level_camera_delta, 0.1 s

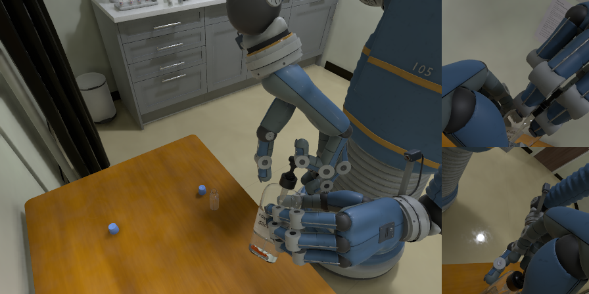R 138 401 339, -19 92 -36, 98 16 -10, 66, tips 27 29 198, 42 120 200, 11 121 199, -19 65 106. L 130 470 306, -84 34 41, 53 39 75, 39, tips 27 -40 198, 37 -106 199, 7 -105 199, -22 -102 194. Camera 679, 0 69 72, 100 0 0

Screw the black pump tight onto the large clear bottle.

R501499498513446522501t500500500r500500500 L500499500500500500485t500476494i500514496m500506498r500504499
